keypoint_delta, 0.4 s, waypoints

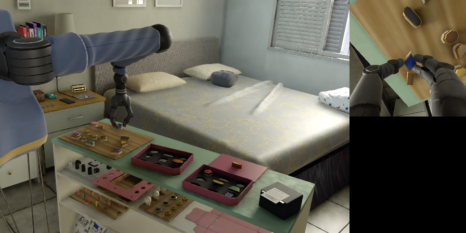R -268 732 1824, 0 100 -1, -92 -1 -39, 21, tips 0 -20 176, 15 24 178, -15 23 178. Base. Camera 798, 2 35 94, 100 -5 0

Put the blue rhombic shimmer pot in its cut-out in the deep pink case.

R549475431477500493509499498t500509497i500493498m500492498 B500500500
